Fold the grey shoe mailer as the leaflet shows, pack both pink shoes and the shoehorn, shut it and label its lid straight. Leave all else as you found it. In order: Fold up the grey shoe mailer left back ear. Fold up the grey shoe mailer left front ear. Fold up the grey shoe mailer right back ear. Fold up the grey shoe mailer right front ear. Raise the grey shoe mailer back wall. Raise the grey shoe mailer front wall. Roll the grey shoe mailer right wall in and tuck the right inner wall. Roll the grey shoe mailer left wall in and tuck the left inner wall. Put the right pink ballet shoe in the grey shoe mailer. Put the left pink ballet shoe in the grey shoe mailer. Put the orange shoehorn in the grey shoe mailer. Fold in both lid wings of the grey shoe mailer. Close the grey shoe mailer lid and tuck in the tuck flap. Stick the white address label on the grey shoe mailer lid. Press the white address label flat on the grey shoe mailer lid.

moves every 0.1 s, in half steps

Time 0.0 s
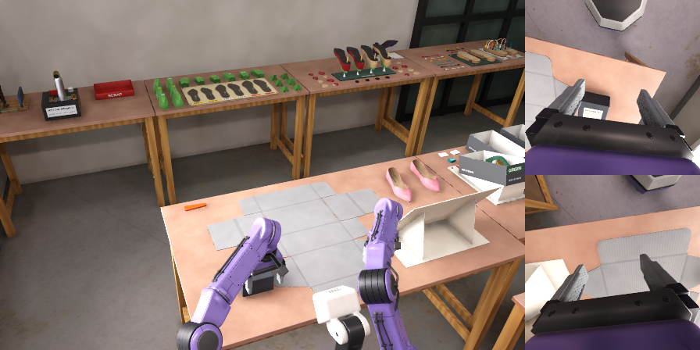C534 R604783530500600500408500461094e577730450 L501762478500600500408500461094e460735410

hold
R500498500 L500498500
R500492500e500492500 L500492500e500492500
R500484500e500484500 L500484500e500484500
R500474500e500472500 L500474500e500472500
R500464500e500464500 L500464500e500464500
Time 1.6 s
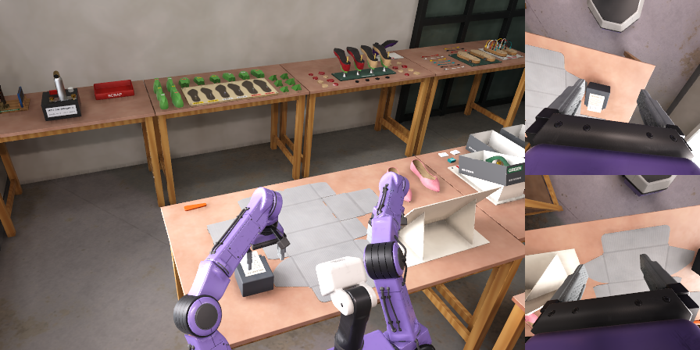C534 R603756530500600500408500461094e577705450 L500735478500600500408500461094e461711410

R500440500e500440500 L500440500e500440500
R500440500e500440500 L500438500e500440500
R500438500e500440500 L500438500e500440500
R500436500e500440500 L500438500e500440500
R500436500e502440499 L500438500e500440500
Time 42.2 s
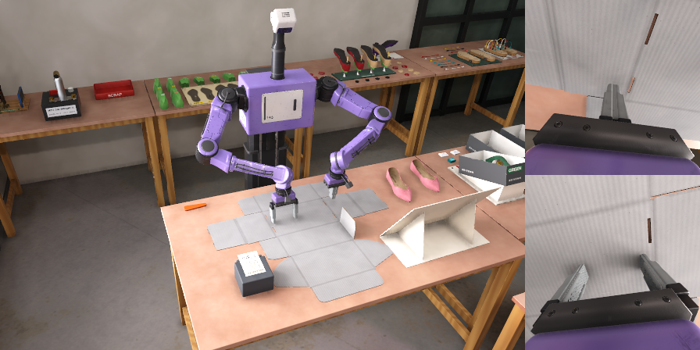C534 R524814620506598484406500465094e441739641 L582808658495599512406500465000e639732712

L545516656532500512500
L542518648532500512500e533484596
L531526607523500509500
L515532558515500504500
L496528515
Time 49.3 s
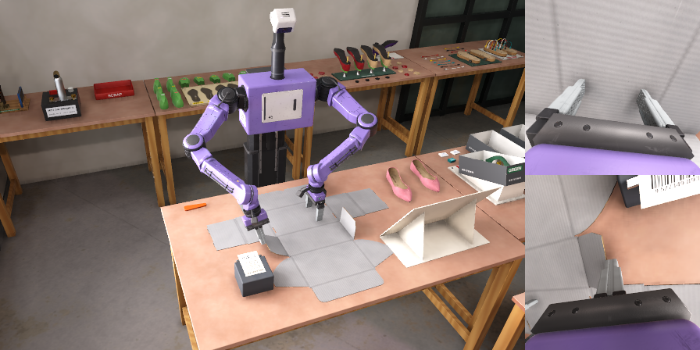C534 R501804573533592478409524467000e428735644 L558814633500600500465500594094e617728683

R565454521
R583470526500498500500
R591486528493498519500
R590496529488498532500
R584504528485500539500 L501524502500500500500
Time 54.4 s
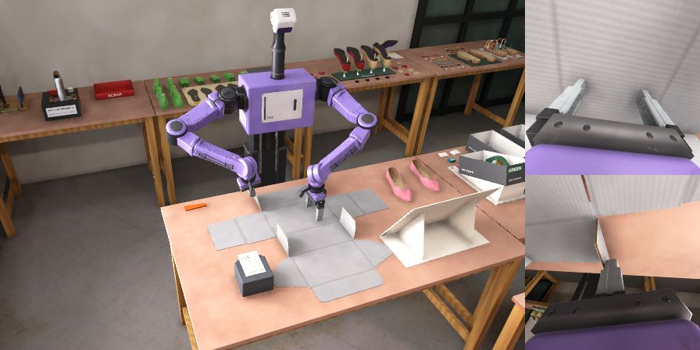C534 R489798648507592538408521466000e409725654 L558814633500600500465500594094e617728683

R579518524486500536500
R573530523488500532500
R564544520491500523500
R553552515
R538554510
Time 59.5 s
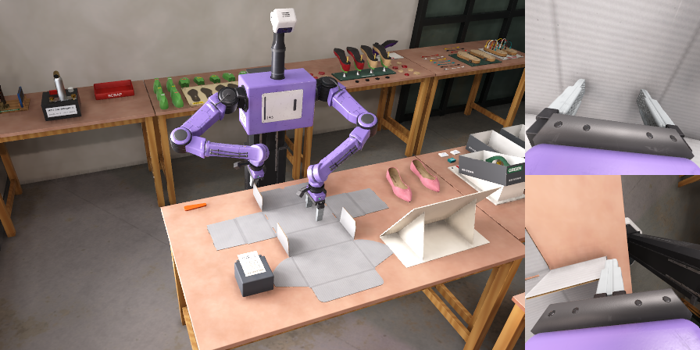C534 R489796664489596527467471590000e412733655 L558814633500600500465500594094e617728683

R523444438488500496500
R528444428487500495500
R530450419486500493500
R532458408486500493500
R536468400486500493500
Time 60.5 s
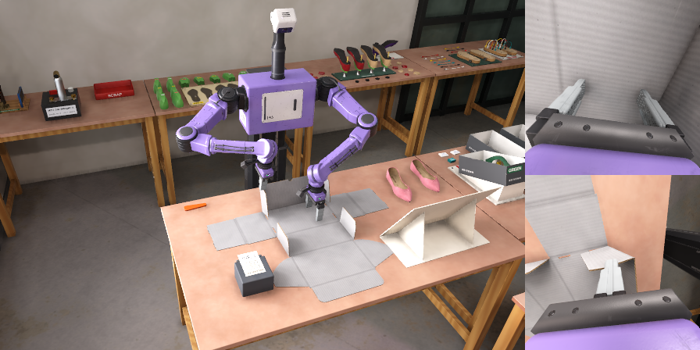C534 R500782633495599511465488593000e421727645 L558814633500600500465500594094e617728683

R524526428491500497500
R522498437
R523470434494500499500
R535468409489500495500
R546492379481500493500
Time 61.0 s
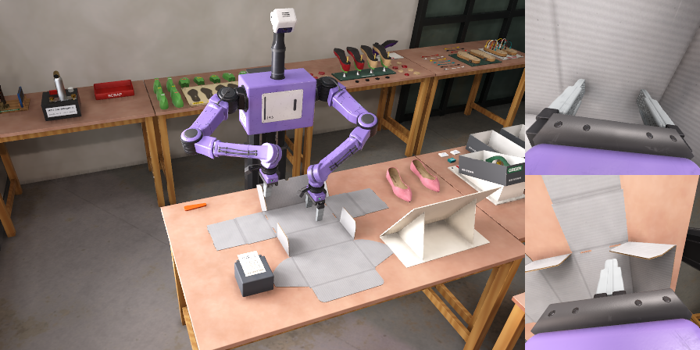C534 R505781621497600507465493593000e427727641 L558814633500600500465500594094e617728683

R557518355474500491500
R561530343472500490500
R561534340471500489500
R561534340471500489500
R561532340473500489500
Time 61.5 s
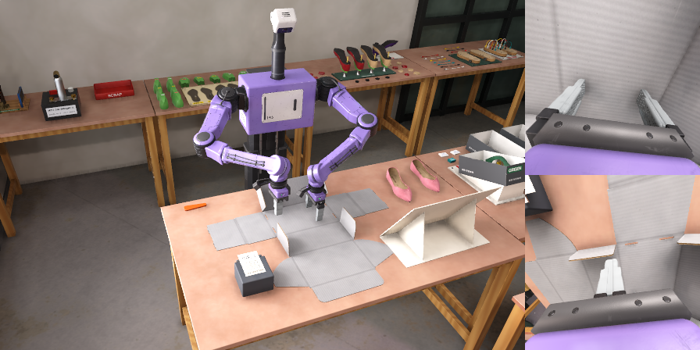C534 R517784590504599489465512593000e442728637 L558814633500600500465500594094e617728683

R558532343474500491500
R554534355478500493500
R546538375481500493500
R532548411
R517558443
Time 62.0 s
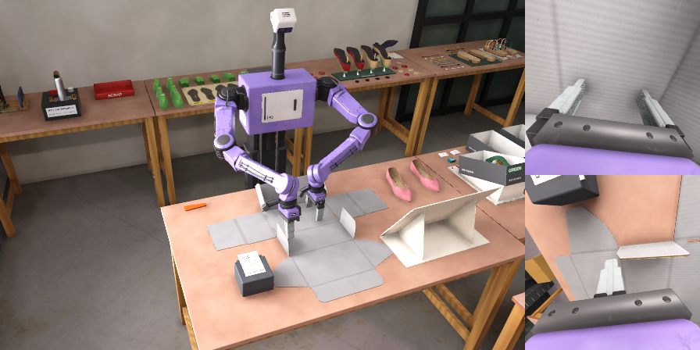C534 R527790563509597476466526590000e463730635 L558814633500600500465500594094e617728683

R508566466
R504566478
R504550485
R503530491
hold
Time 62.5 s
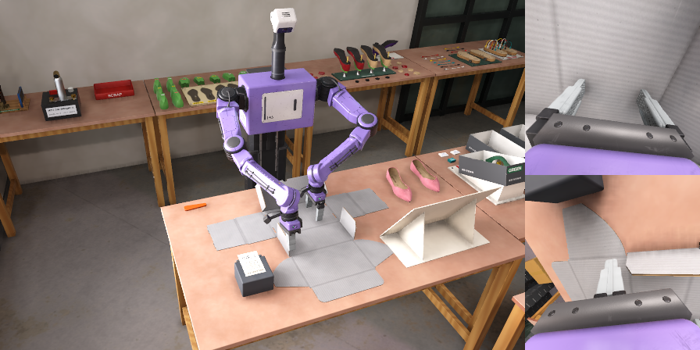C534 R528801559509596474466527590000e472733637 L558814633500600500465500594094e617728683

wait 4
R499506496
hold
R501506497
hold
hold
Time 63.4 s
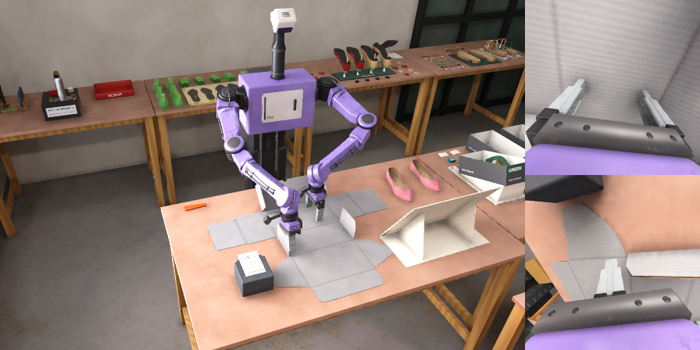C534 R528801559509596474466528590000e472733637 L558814633500600500465500594094e617728683

hold
R493504512
R488502525e448518499
R487496531
R489484527
R489472527504500502500
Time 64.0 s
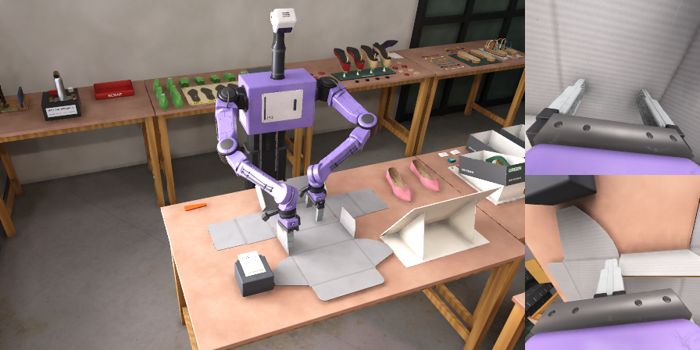C534 R526800563510596473466528590000e464735637 L558814633500600500465500594094e617728683

R487462535506500501500
R484452544507500503500
R481448554508500502500
R478448563508500502500
R474452573509500503500
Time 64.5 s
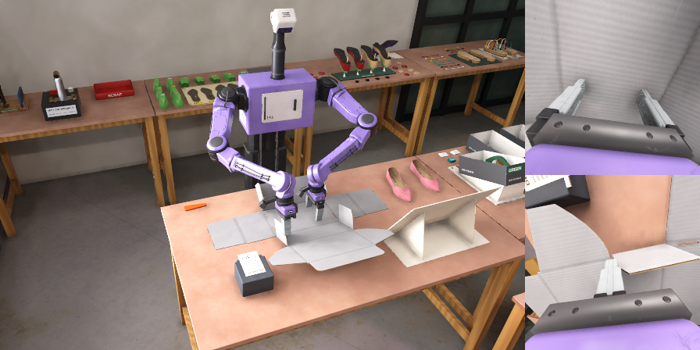C534 R523789571509597475466526590000e452732636 L558814633500600500466500594094e617728683

R471460582509500503500
R467470590509500503500
R466484593509500503500
R465496594511500502500
R466512588511500502500
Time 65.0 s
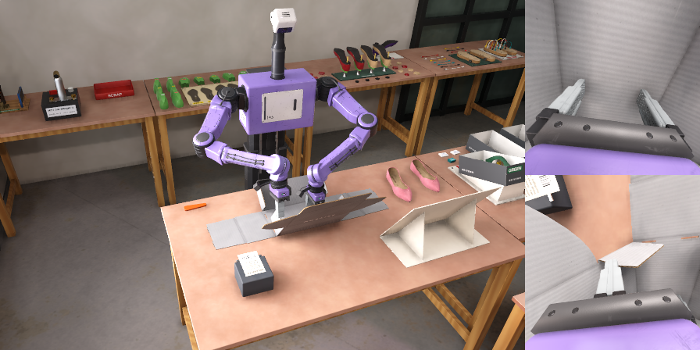C534 R517781588507597478466523591000e438729638 L558814633500600500466500594094e617728683

R468522582509500503500
R472530570509500503500
R478534556e471516517
R485534534507500503500
R493534514
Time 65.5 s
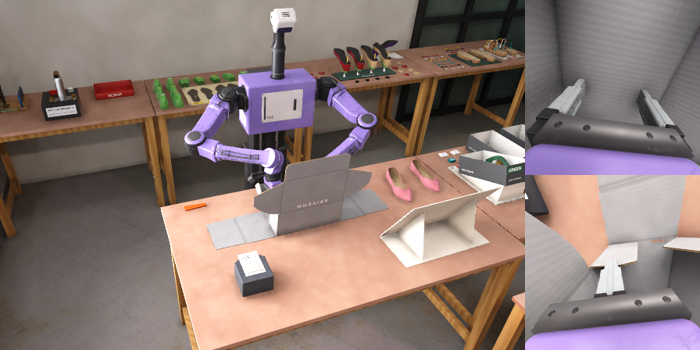C534 R512783603506598482466519592000e430730641 L558814633500600500466500594094e617728683

R498530501
hold
hold
hold
R500524493 L503476501
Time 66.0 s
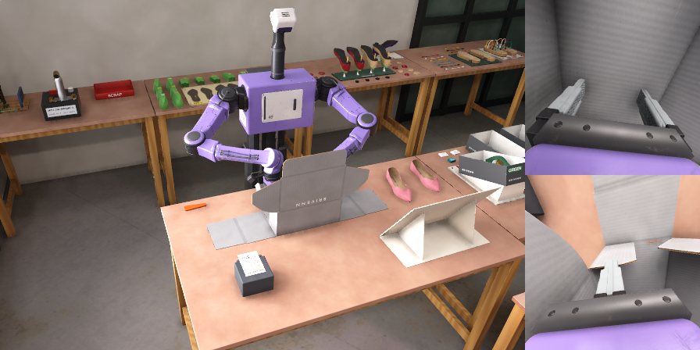C534 R511784604506598483466518592000e429731642 L558814633500600500466500594094e617728683

R499524496 L502426503
R499524498 L505378514
R497524499 L506352530
R497524499 L508350548
L511356560e553428539
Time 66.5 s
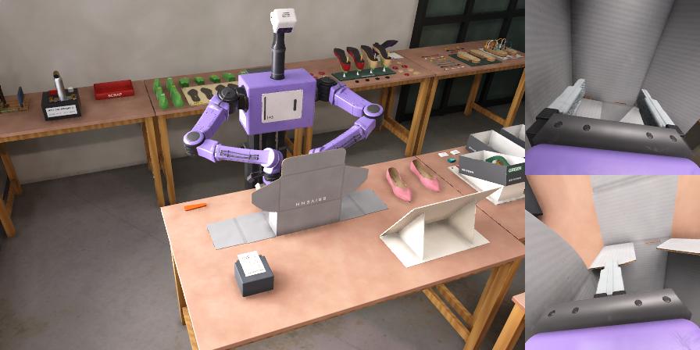C534 R511784605506598483466518592000e429731642 L559794638500600499466501594094e623716686

L520382583
L530412608
L538438631
L540458635
L533498603
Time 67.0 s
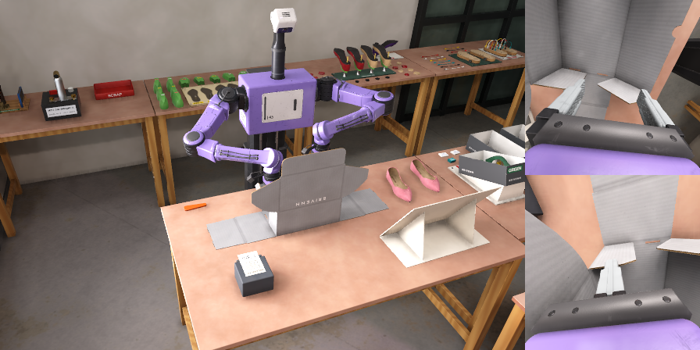C534 R511784605506598483466518592000e428730642 L564775659500600499465501594094e636707700

L525538563
L520568530
L517576510
L520552487
L520520462500502500493
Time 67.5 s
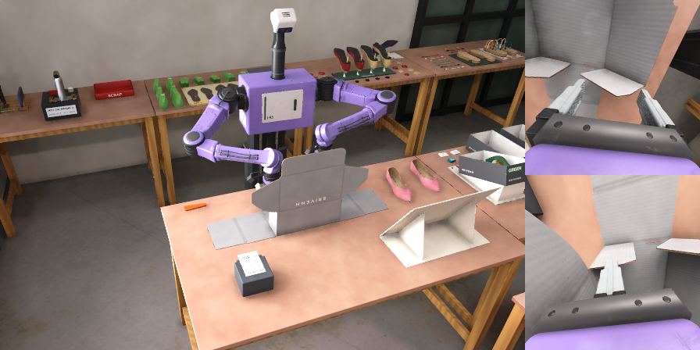C534 R511784605506598483466518592000e428730642 L569785667500600500465500594094e640711706

L522494444500502500500
L521484435500502500492
L523488431e493496486
L524496428499500498491e489500481
L526504427
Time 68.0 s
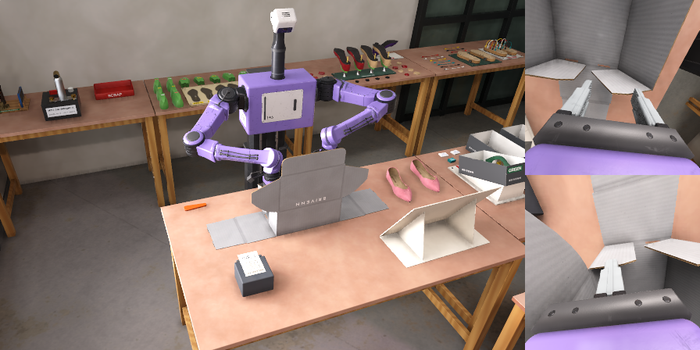C534 R511784605506598483466518592000e428731642 L573782657500600501466499594071e639709704

L526512427
L524518428
L522524432
L518526444
L514526459
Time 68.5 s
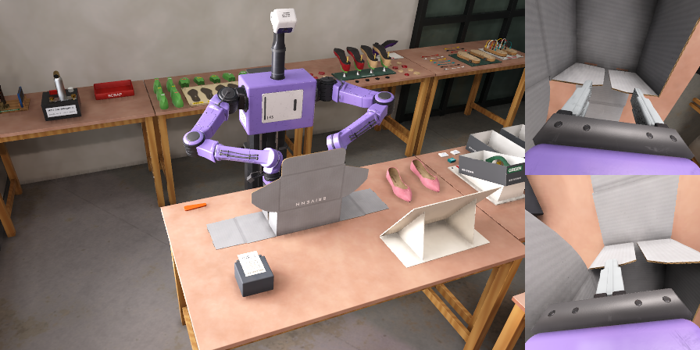C534 R511784605506598483466518592000e428731642 L577783644500600501466499594071e636709699

L508526476
L504524488
hold
hold
L501522494
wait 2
R499488498
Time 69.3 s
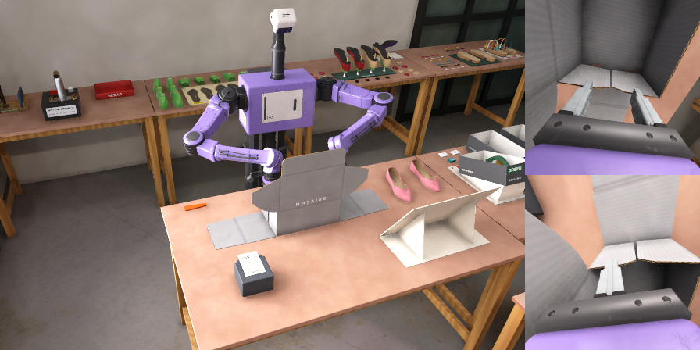C534 R511784605506598483466519592000e429731642 L578784642500600501466499594069e635710698

R491460501502494503500
R459450511499474506500
R423458518496452508500 L502524499
R395478527493436512500
R382490529493428512500
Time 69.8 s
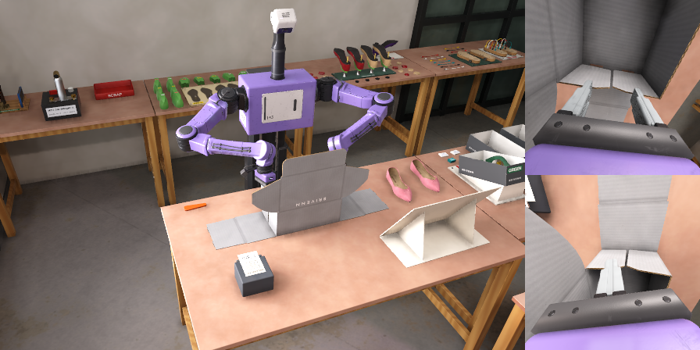C534 R503778608506598482451518585000e419725646 L578784641500600499466501594070e636710699

R380498523493424514500
R382506512493424514500 L502524499501500502497
R388524489492424517500
R393542464492426517500 L501524497
R398556446493426519500
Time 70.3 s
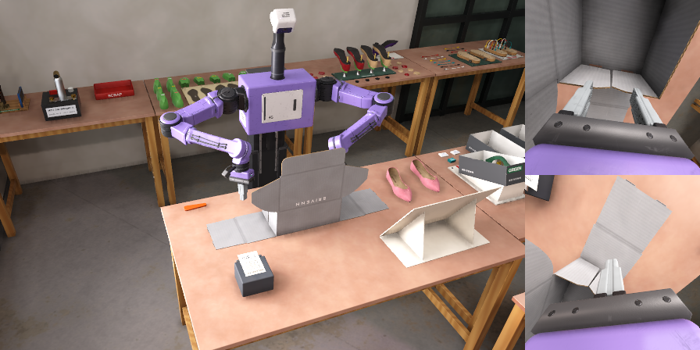C534 R477779610506598479411515544000e401717661 L578784641500600500466500594068e636710699

R399562436492426520500
R397564434492424520500
R397564434491424518500
R397562434491424518500
R401562436491428518500
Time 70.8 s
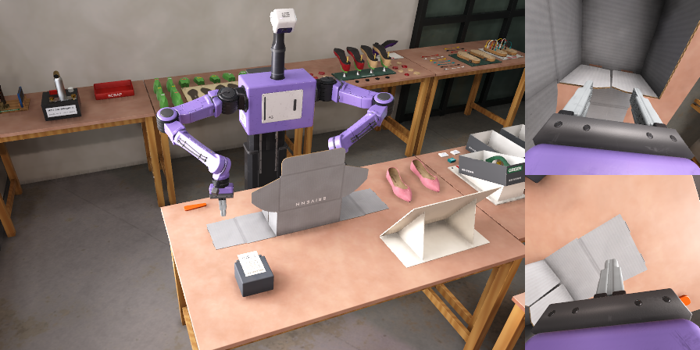C534 R457791598505597476400504493000e397716667 L578784641500600500466500594068e636710699

R416570448493444514500
R434578460495462511500
R450588473
R462590480e510528490
R480580485
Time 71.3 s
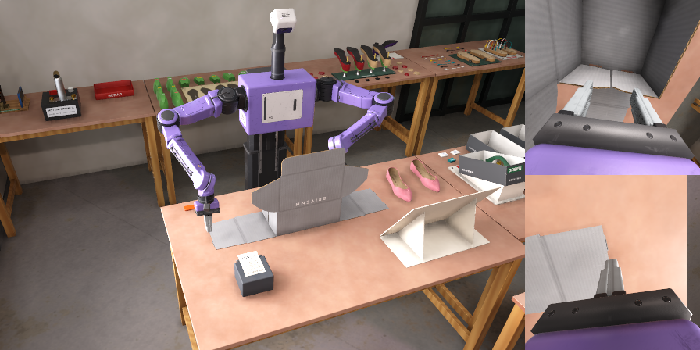C534 R443806590505597475406496467000e398718666 L578784641500600500466500594068e636710699

R494564487
R513542494
R522524497
R522510500
hold
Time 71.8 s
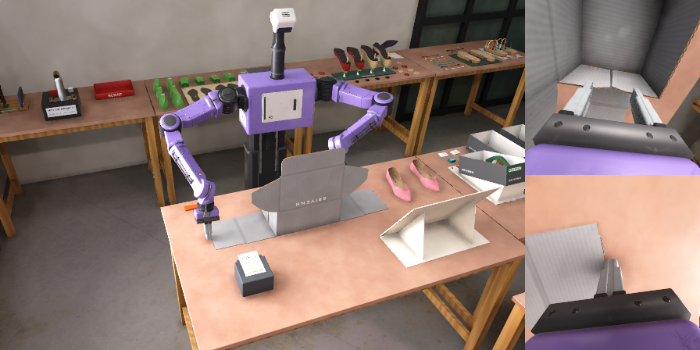C534 R443814589505597474406496467000e400722664 L578784641500600500466500594068e636710699

hold
hold
R511496495501498494500
R514484495503498491500
R518464495508500483500
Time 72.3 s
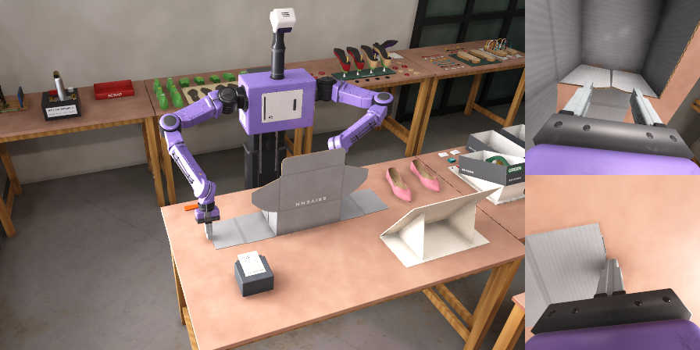C534 R444814590505597474406496466000e399722665 L578784641500600500466500594068e636710699

R522444497509500474500
R531430503513500465500
R541422506515500458500
R554420512517500454500
R564422517518500452500
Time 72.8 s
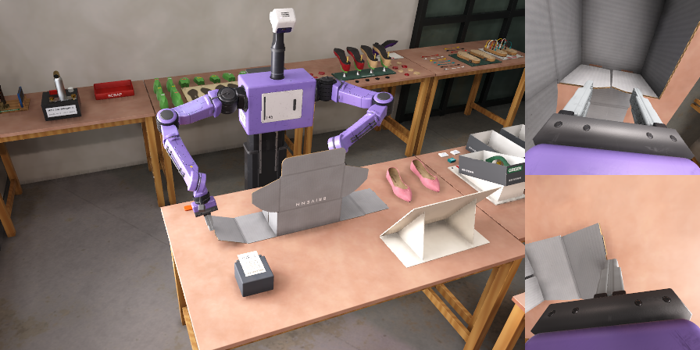C534 R447800590526595482408519467000e396717668 L578784641500600500466500594068e636710699

R575430522518500452500
R580446526517500454500
R567476532513500465500
R554506541509500474520
R539532536506500484500
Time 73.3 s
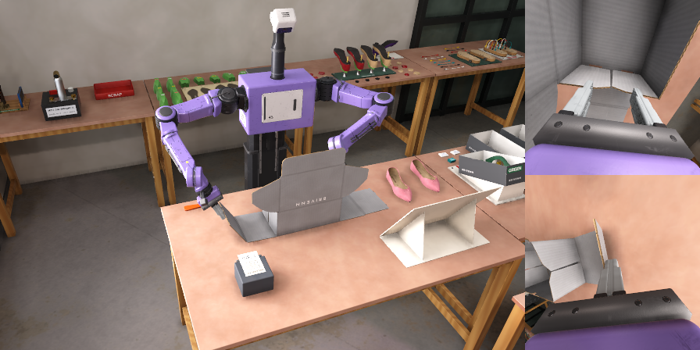C534 R461791596551585491417547470000e395716670 L578784641500600500466500594068e636710699

R531540525505500489540
R531530513504500492528
R533514502503500493535
R543484495503500493500
R560458493501500494520
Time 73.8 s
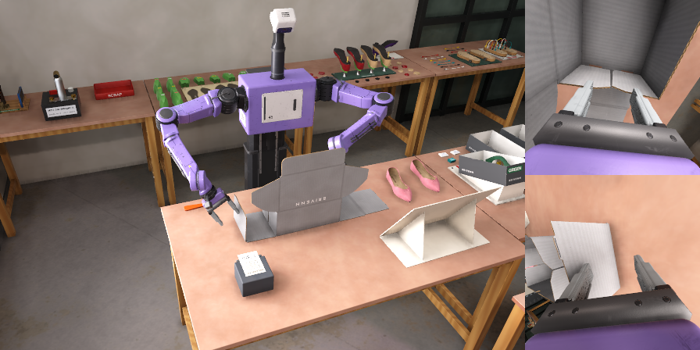C534 R466795600557582493420553471075e396717669 L578784641499600500466500594067e636710699

R582442503
R602438518502500499500
R618446531e516510477
R627458537
R629478541501500502500 L503524498499500498500
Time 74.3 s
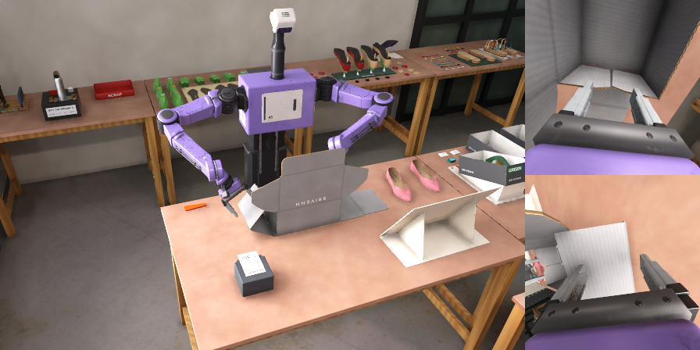C534 R486784604558581493421554472094e398718666 L578784641499600500466500594067e636710699

R625492539499500503500
R618508536498500504500
R608520535499500506500
R597530543
R585530539500498500500e535530469
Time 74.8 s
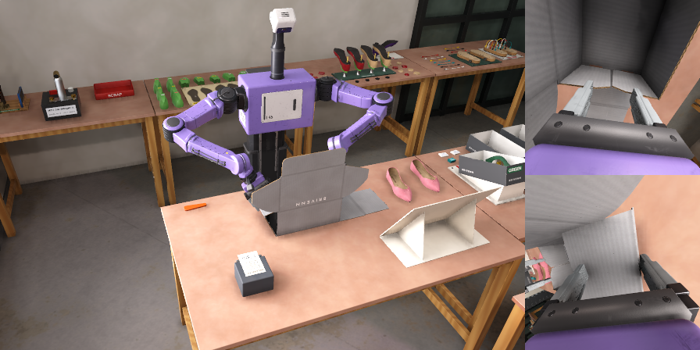C534 R508784612555583492419551471094e406722656 L578784641500600500466500594067e636710698

R555514531498500504500e527522479
R536510521497500509500
R523506509
hold
hold
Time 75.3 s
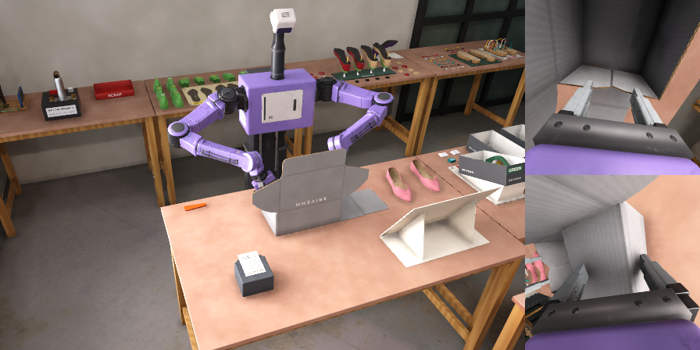C534 R516785617551585491417547470094e411725652 L578784641500600500467500594068e636710699

hold
hold
R507510500496500515500
R509518503491500530500
R512526504488500542500
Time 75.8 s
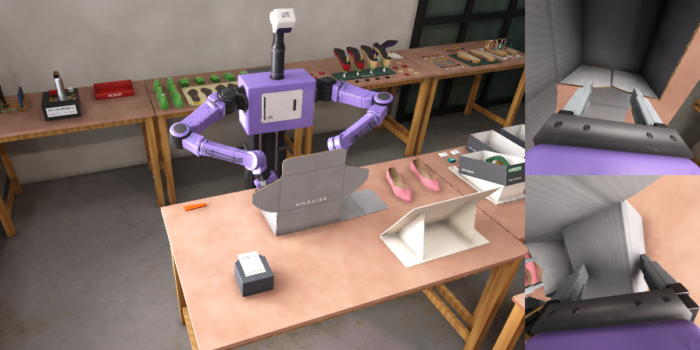C534 R516786617544589488413538469094e413725650 L578784641500600500467500594069e636710699

R510530500485500546500
R507536500485500546500
R505538497484500544500
R500542493487500538500
R494542492488500532494
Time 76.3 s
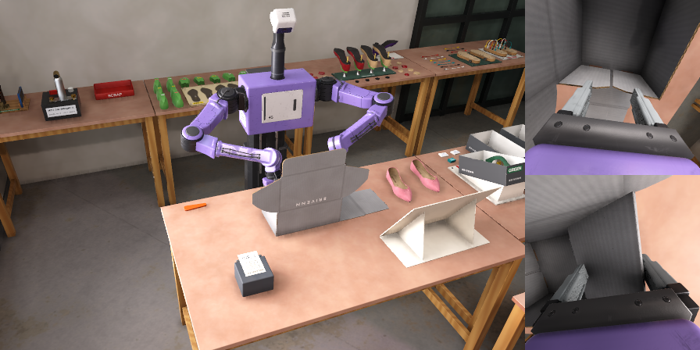C534 R517792618516596478406508466094e426724641 L578784641500600500467500594070e636710699

R485538488493500522500
R479530487496500512480
R474528486
R476528490501500502490
R474524486501500502481
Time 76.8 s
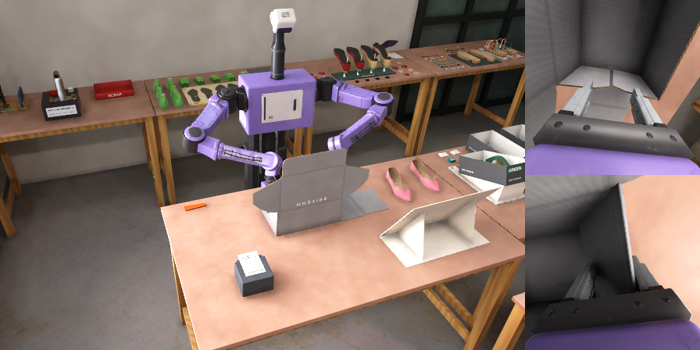C534 R513798616508597475406500466054e428724640 L578784641500600500467500594068e636710698

R474520486501500502473
R479520487
R486522490500500500490
R485524488501502502492
R485526488501500502490
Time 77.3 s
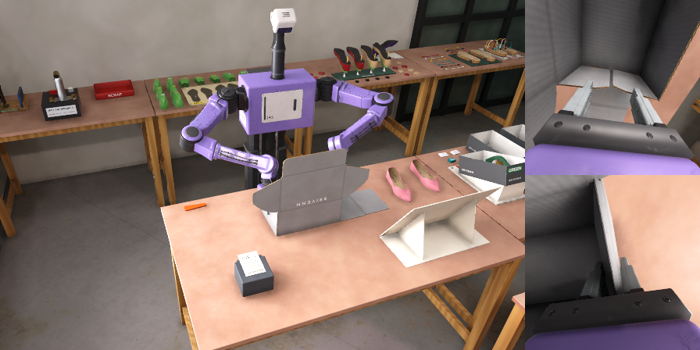C534 R510800615509597476406501466030e425725642 L578784641499600500466500594068e636710698

R483528490
R482530488499500503500
R483530490
R485530488
R486530490500498500497
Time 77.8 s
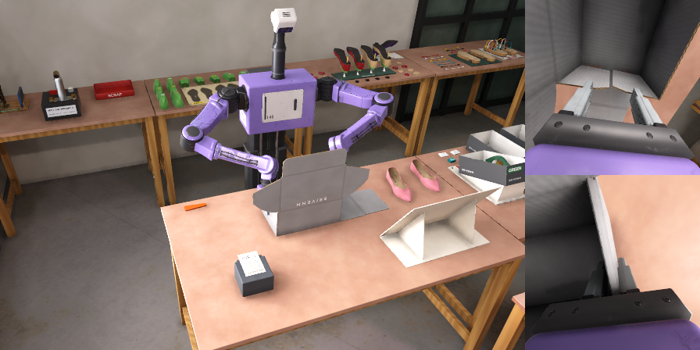C534 R509801615508597476406500467023e425725642 L578784641499600500466500594068e636710699

hold
R488528489
hold
hold
hold
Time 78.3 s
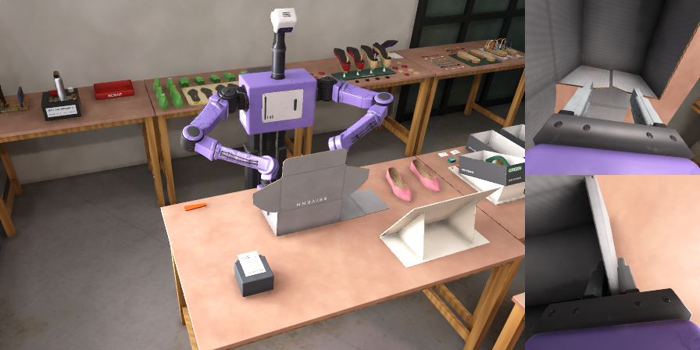C534 R509801615507597477405499467022e425725642 L578784641499600500466500594068e636710698

L501524497
hold
hold
R487516487495498503500
R484508487492498510500
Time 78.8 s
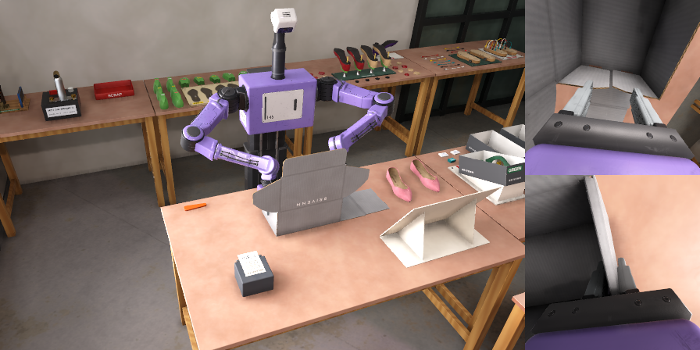C534 R508801615506597477405498468022e426725642 L578784641499600500466500594068e636710698

R484506487e500500500
Re493504504
hold
R490508490
R490516490
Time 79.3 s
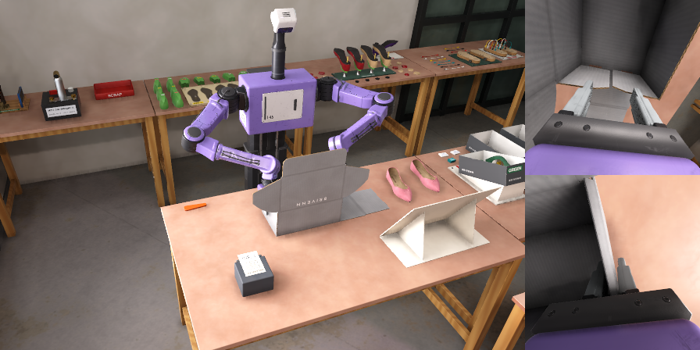C534 R507801615502597475406494467021e427725641 L578784641499600500466500594068e636710699

R493522490
R493530490497498499500
R493536490497498499497
R492536491497498499496
hold
